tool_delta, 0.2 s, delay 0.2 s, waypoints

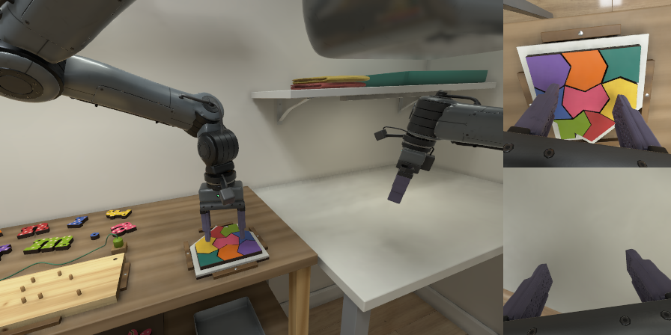R 383 266 607, -17 98 11, 57 0 82, 94. L -75 313 501, 0 100 0, -100 0 -8, 69. Base. Camera 365, -1 29 96, 100 4 0

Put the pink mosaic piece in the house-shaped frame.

R500500500 L521492440499500501525 B500501500
